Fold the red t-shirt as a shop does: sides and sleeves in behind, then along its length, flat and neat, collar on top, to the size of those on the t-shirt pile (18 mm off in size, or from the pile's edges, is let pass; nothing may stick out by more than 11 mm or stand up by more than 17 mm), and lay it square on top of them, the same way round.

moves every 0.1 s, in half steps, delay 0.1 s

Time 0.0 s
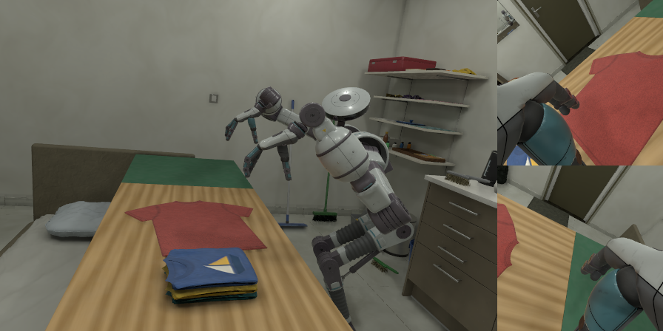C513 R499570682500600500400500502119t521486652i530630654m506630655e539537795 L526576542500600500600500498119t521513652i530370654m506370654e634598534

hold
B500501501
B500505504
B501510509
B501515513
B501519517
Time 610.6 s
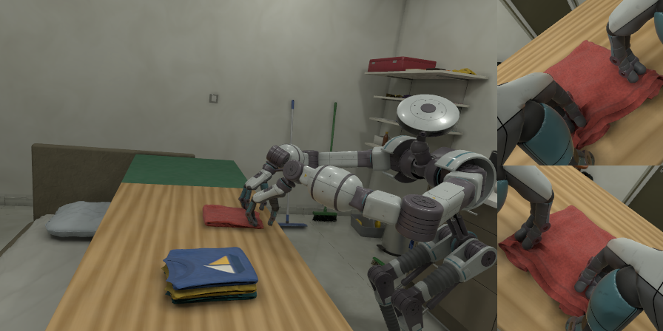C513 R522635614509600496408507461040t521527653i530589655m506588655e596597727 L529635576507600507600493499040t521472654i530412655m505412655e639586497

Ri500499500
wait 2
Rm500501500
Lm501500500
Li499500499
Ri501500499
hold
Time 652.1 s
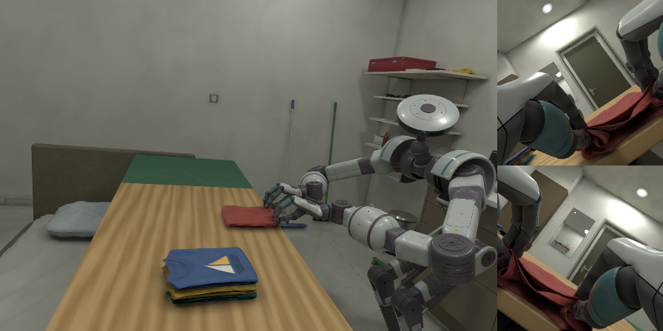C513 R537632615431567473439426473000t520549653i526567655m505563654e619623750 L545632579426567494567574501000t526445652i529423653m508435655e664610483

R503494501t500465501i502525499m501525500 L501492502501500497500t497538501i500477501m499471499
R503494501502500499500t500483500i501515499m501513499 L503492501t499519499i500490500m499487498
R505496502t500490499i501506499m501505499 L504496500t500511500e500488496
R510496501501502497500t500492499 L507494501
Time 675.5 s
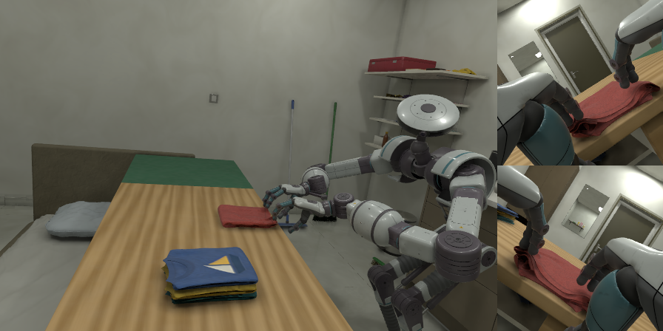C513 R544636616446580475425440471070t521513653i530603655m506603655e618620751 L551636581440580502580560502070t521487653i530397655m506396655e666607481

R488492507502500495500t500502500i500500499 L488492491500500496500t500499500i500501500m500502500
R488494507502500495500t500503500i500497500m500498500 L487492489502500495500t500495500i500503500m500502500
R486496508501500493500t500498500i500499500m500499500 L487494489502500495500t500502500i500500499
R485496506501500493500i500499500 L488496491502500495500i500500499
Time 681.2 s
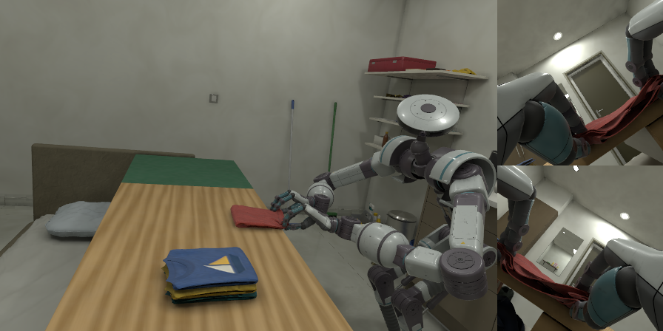C513 R547638619420552470453415477001t522548654i530572654m506567657e631634755 L554637581415552497552585496000t521455654i529434656m506435655e674621483

hold
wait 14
R498494501501500497500 L498496501501500497500
R497488499502500495500 L498488501502502495500
R497480499501500493500 L498480501502502495500
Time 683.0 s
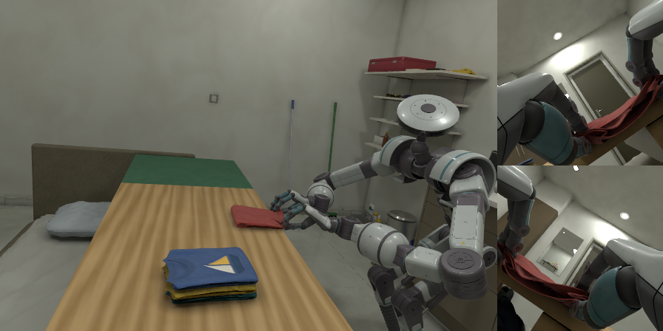C513 R547638619420552470453415476000t523548653i531572654m506566657e631634755 L554637581415553497553585497000t523455653i531434656m506436655e674621483

R496474498501500493500e483476503 L497476499501500493500e490476494
R496468498502500492500 L496472500501500490500
R495466498501500490500 L494466501501500490500
R495464498502500487500 L493464499503500489500
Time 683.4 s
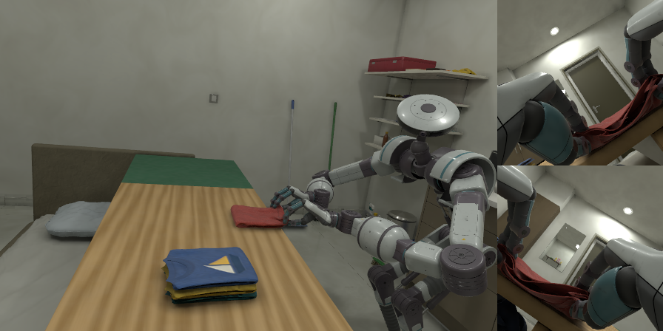C513 R546633619423557470449418476000t523549653i531572654m506566657e628630755 L554632581418557498557582497000t523455653i531434656m506437654e673617481

R494458497502498487500 L491458500502500487500
R491454496503500485500 L490454499503500485500e478456494
R486454496505500484500e465454495 L488452500502500483500e475452496
R484450495504500482500e463450491 L483452498504500482500e473450497
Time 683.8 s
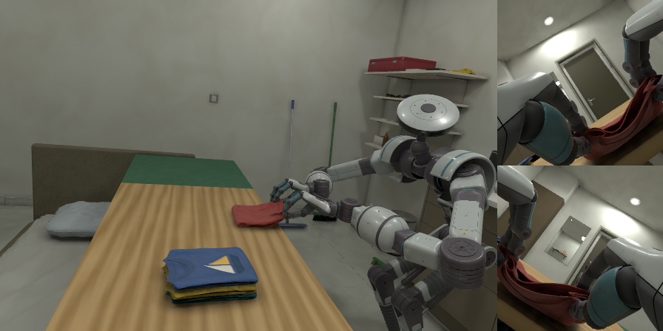C513 R545625618429564471441423474000t523549653i531572654m506566657e623624754 L552625581423564499564577499000t523455653i531434656m506438654e669611481

R481448495504500482500e464448488 L480450497504500482500e472450500
R480446493504500479500 L477446497504500479500
R475444493505500476500 L476444498503500477500
R478442494504500475500 L477442499504500475500
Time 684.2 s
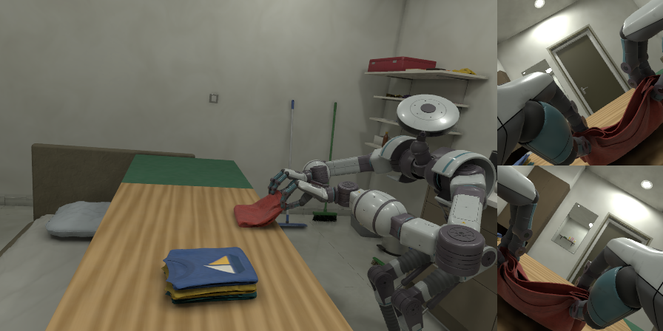C513 R542615617438573473432432472000t523549653i531572654m506565656e616614752 L549615581432574501574568501000t523455653i531434656m506438654e664600480

R481440495504500475500 L479442500504500475500e469438506
R483440494504500475500 L483440498506500474500e472434507
R485438495505500472500 L486440499507500471500e473436509
R487440494504498470500 L486440499508500470500e469440515
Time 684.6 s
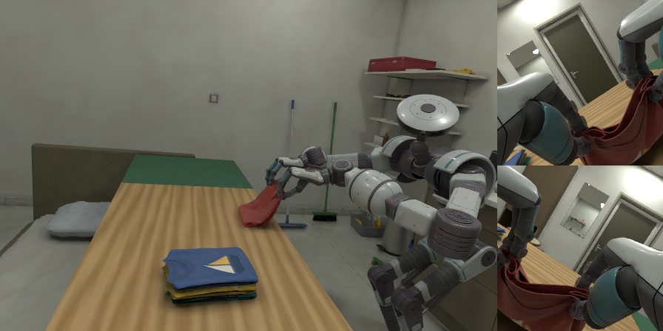C513 R538604616452584476421446470000t523549653i531571654m506565656e608603747 L545604581446584504584554503000t523455653i531434656m506438654e658588482

R488440495503498469500 L487440501508502470500e470442517
R491442496503500469500 L489440501507502471500e471446519
R497438495504500470500 L495440503507500471500e475446517
R504442495504498470500 L503442505509500472500
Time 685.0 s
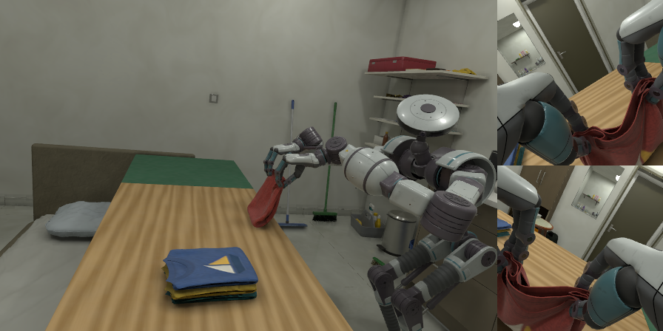C513 R536592615471593478412465469000t523548654i531571654m506564656e601592741 L543592581465593509594535505000t523455653i531434656m506438654e652577484

R511442499502498471500e479450475 L509442504510500473500
R516446500501500474500 L516446507509502474500
R521450500501500477500 L518450508507500475500
R523456501502500478500 L521456509504500479500
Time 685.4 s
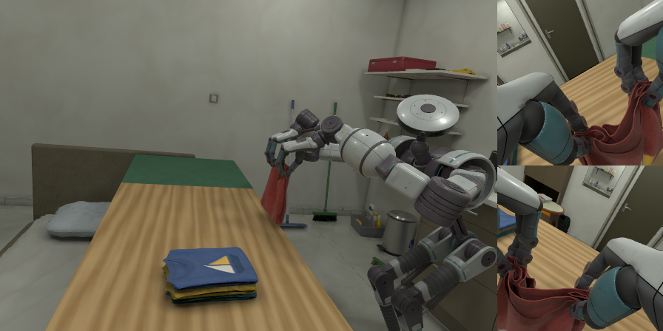C513 R539581614490597479407484467000t523548654i531571654m506564655e597582736 L545580583483597515599516506000t523455653i531435655m506438653e648568488

R524460502504500482500 L523462508505500484500
R529464502503500485500 L527466508504500486500
R533470502502500487500 L531468506502500487500e497472506
R535474505503500489500 L534472508500500488500e501474502
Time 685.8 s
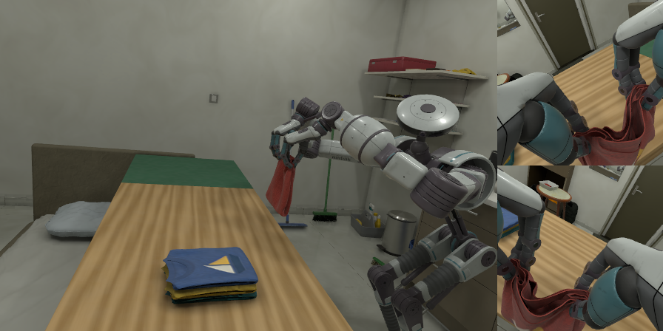C513 R545573615503598481406497467000t523548654i531571654m506564655e595577732 L551572584496598519600503506000t523455653i531435655m506439653e645563490

R537476509503500489500 L537476509501500490500e501482502
R536478507502500492500 L537480509502500492500e505486497
R535482505501500493500 L535484505502500492500
R532488505502500495500 L532488505501500493500
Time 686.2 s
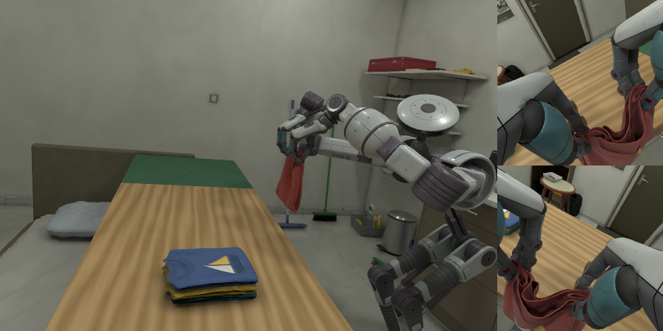C513 R553567616510598482406504467000t523548654i531571654m506563655e594573731 L558567586502598520600497506000t523455653i531435655m506439653e646559490

R528488505502500495500 L528488505
R524490505 L524490505500500496500
R521494504 L519492505
R513496502 L511496503
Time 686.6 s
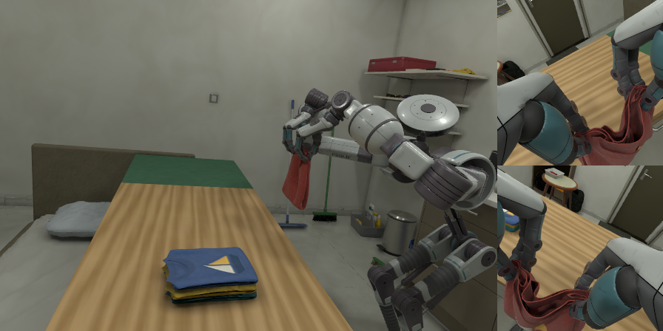C513 R559565617513598483406507467000t523548654i531571654m506563655e595572732 L565565587505598521600493506000t523455653i531435655m506439653e647557490

hold
hold
hold
hold
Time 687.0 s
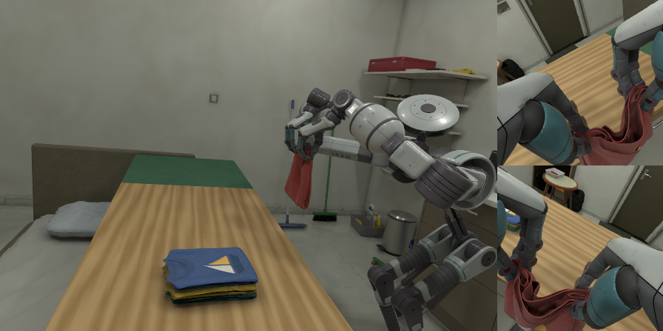C513 R561565618513598483406507467000t523548654i531571654m506563655e595571732 L566564588506598521600492506000t523455653i531435655m506439653e647557490

hold
R501498502499500498500
hold
R500498500
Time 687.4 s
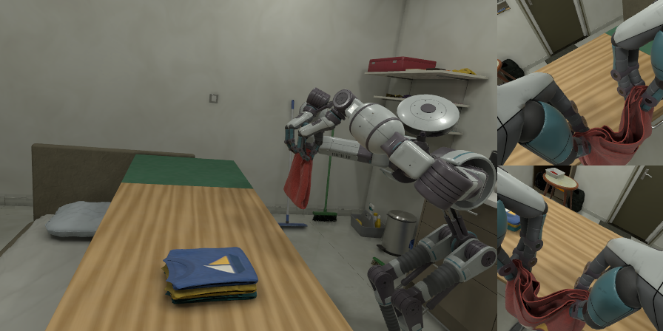C513 R561565618513598483406507467000t523548654i531571654m506563655e595571732 L566564588506598521600492506000t523455653i531435655m506439653e647557490

hold
hold
hold
hold
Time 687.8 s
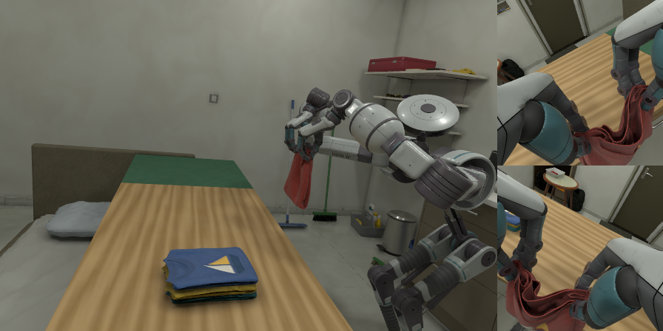C513 R561564618514598483406508467000t523548654i531571654m506563655e595571732 L566564588506598521600492506000t523455653i531435655m506439653e647557490

hold
hold
hold
hold
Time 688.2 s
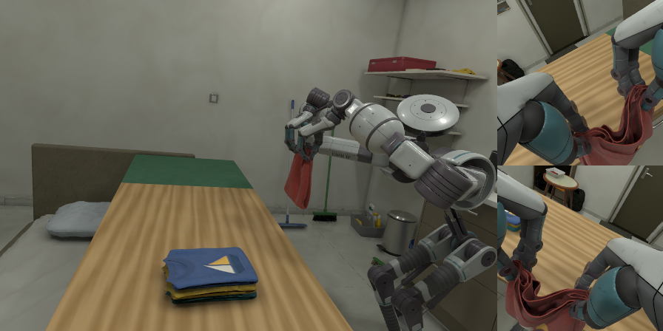C513 R561564618514598483406507467000t523548654i531571654m506563655e595571732 L566564588506598521600492506000t523455653i531435655m506439653e647557490

hold
hold
hold
hold
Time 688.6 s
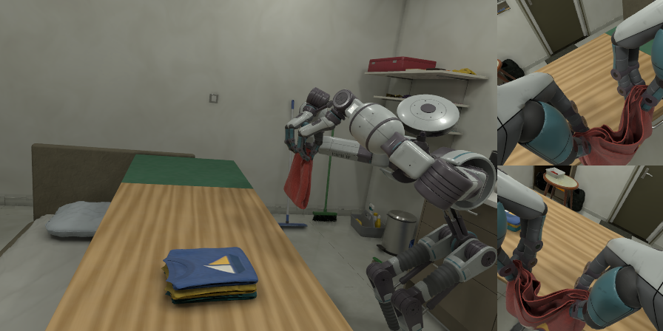C513 R561564618514598483406507467000t523548654i531571654m506563655e595571732 L566564588506598521600492506000t523455653i531435655m506439653e647557490

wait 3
B502502500
B506506501
B512512501
B517518502
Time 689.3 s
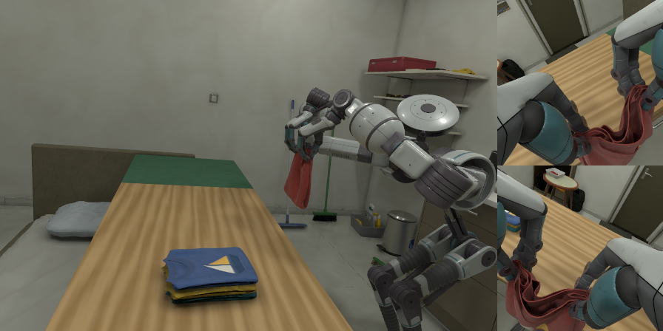C513 R560564617514598483406507467000t523548654i531571654m506563655e594571731 L566564587506598520600492506000t523455653i531435655m506439653e646557489

B522523503
B526526503
B530530503
B533533504
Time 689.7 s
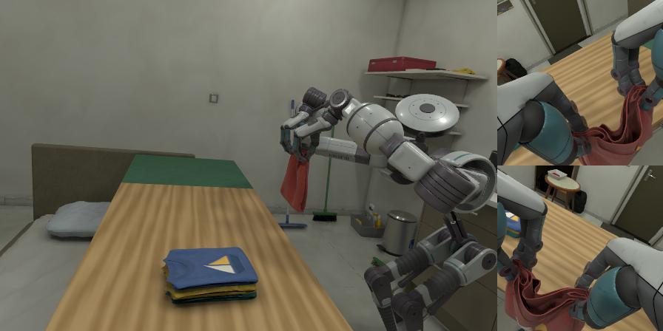C513 R554564605514598483406507466000t523548654i531571654m506563655e587571720 L559564575506598521599492507000t523455653i531435655m506439653e641557478

B535536504
B537538504
B538539504
B539540505
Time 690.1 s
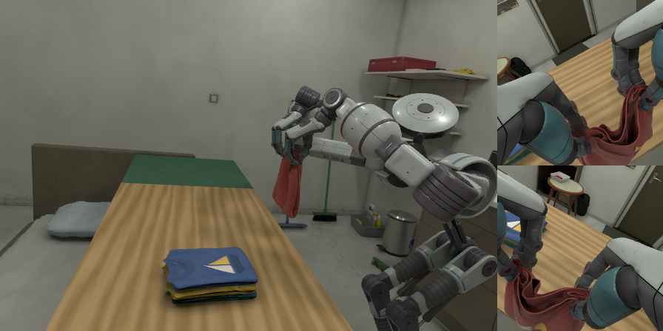C513 R543564586514598483406507465000t523548654i531571654m506563655e575571701 L549564556506598521599492508000t523455653i531435655m506439653e632557460

B538539505
B537538504
B535536504
B533534504
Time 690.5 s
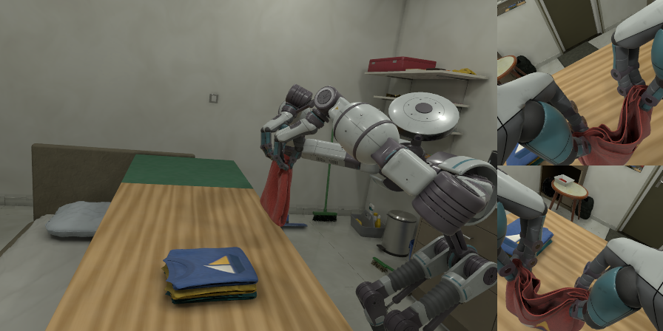C513 R531564564514598483407508464000t523548654i531571654m506563655e562571680 L538564535506598521599492509000t522455653i531435655m506439653e622557439

B530531504
B527527503
B523523503
B518518502
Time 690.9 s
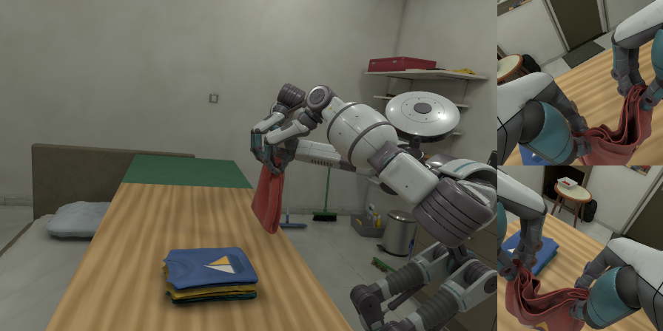C513 R522564547515598484407508463000t523548654i531571654m506563655e552571663 L529564517506598521599492510000t522455653i531435655m506439653e614557423

B513513501
B507508501
hold
B501501500
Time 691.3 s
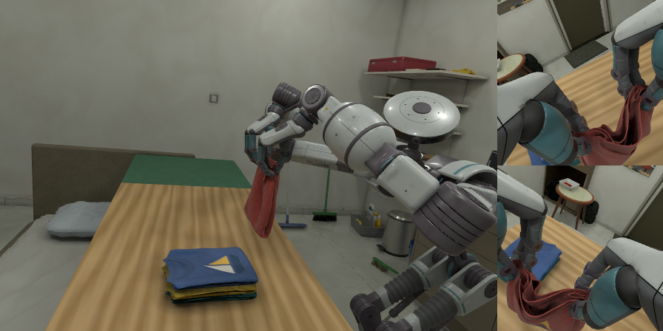C513 R518565539515598484408508463000t523548654i531571654m506563655e547571655 L525564509506598521599492511000t522455653i531435655m506439653e610557415

hold
B502502500
B503503501
B504504501
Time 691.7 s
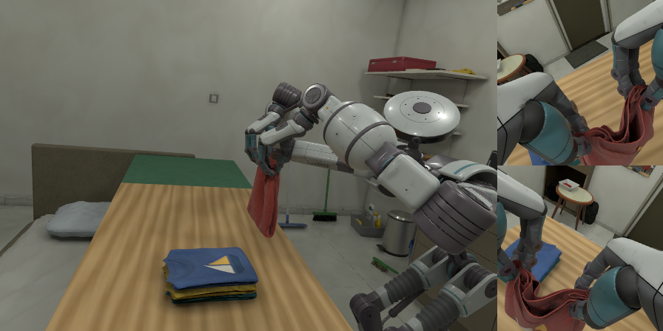C513 R518564539515598483407507463000t523548654i531571654m506563655e547571655 L525564510505598521599492511000t522455653i531435655m506439653e610557415

B505505501
B505505500
B505506500
B506506500
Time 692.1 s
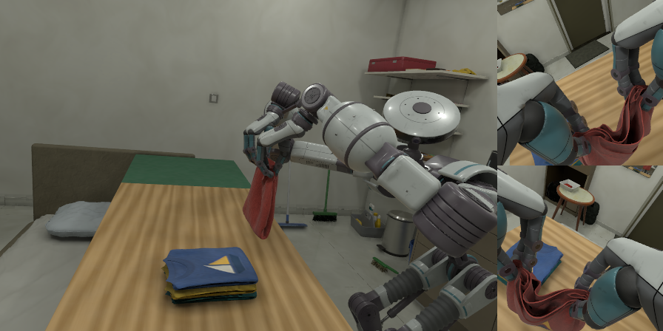C513 R517564536515598483408507463000t523548654i531571654m506563655e545571652 L524564507505598521599492511000t522455653i531435655m506439653e609557413

B507507501
B507507501
B507507501
B507507501
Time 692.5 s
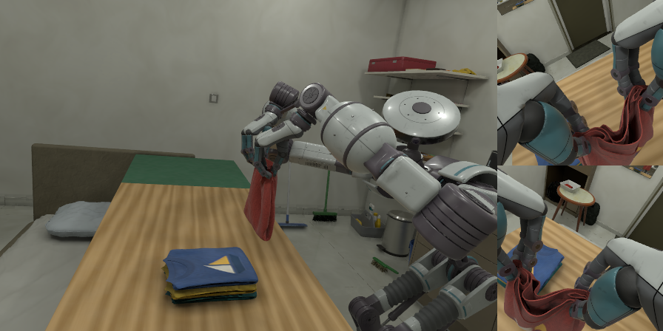C513 R515564532515598483408507462000t523548654i531571654m506563655e543571649 L522564503505598521599492511000t522455653i531435655m506439653e608557409

B508508501
B508508501
B508508501
B508508501
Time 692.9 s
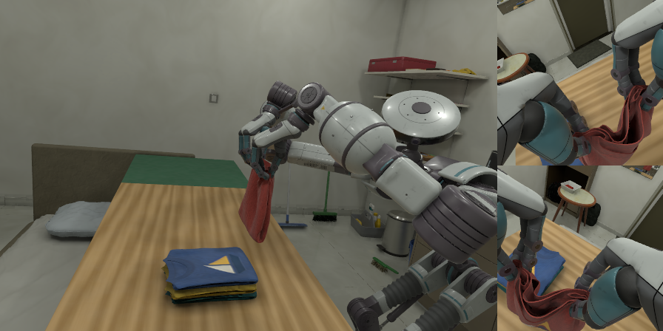C513 R513564528515598483408507462000t523548654i531571654m506563655e541571644 L520564499505598521599492511000t522455653i531435655m506439653e606557405

B508508501
B508508501
B507508501
B507507501
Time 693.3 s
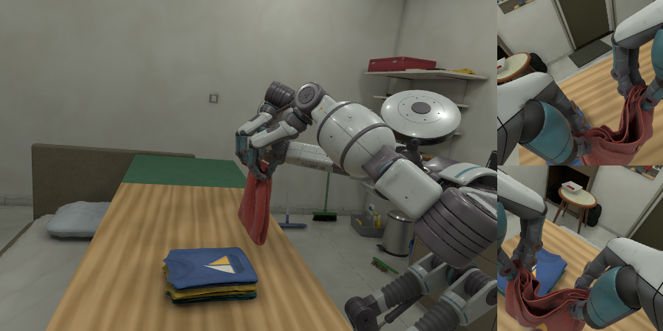C513 R511564524515598484408507462000t523548654i531571654m506563655e538571640 L518564494505598521599492512000t522455653i531435655m506439653e604557401

B507507501
B507506501
B506506500
B505505500
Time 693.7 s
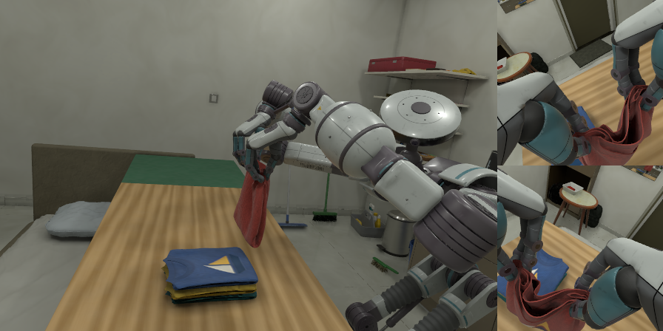C513 R509564520515598484408507462000t523548654i531571654m506563655e536571636 L516564490505598521599492512000t522455653i531435655m506439653e602557397

B504505500
B504504501
B503504501
B503503500
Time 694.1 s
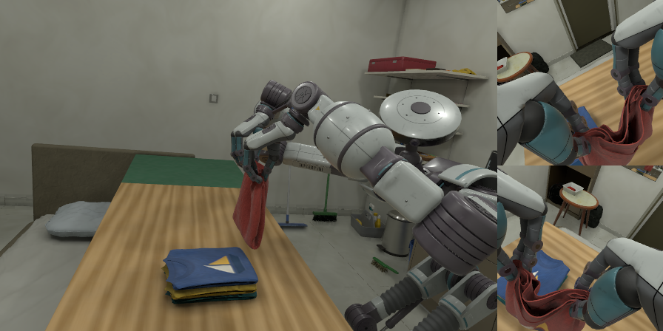C513 R507564517515598484408507462000t523548654i531571654m506563655e535571634 L515564488505598521599492512000t522455653i531435655m506439653e601557395

hold
hold
hold
hold
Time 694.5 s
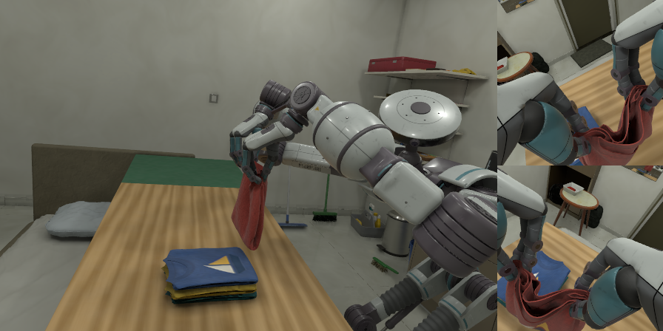C513 R507564516515598484408508462000t523548654i531571654m506563655e534571633 L514564487505598521599492512000t522455653i531435655m506439653e601557394

B501501501
hold
B501502500
B501501500
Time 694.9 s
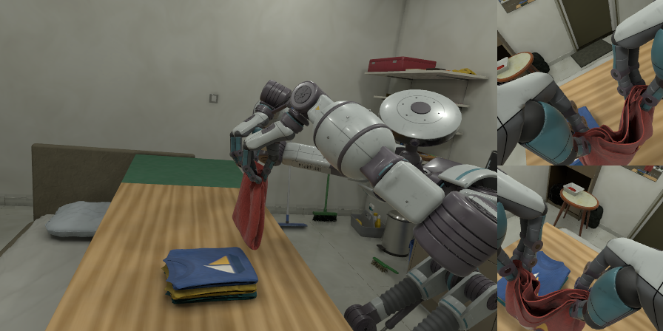C513 R507564516515598484408507461000t523548654i531571654m506563655e534571632 L514564486505598521599492512000t522455653i531435655m506439653e601557393

B502502500
hold
B502502500
B502502500
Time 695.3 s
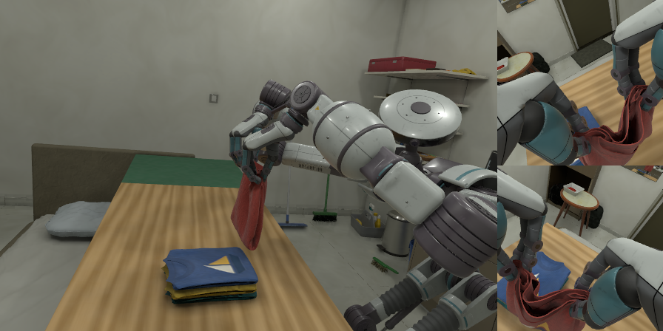C513 R506564515515598484408507461000t523548654i531571654m506563655e533571631 L514564486505598521599492512000t522455653i531435655m506439653e600557393

B503503500
B503503500
B503503501
B503503501
